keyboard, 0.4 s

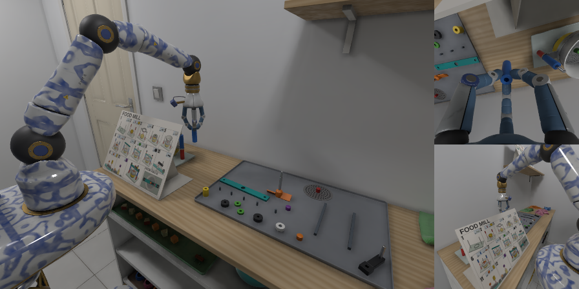R -99 277 872, 0 100 0, -16 0 99, 16, tips 0 -16 146, 14 7 146, -14 8 146. Base. Camera 504, 0 38 92, 100 0 0

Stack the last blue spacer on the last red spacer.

> a78 r24 w76 e5 x15
